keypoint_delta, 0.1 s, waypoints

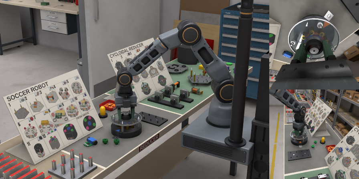R -53 815 1719, 1 100 0, 99 -1 15, 48. Base. Camera 899, -1 37 93, 100 2 0

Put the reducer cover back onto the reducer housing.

R500502500488500499512500501 B500500500
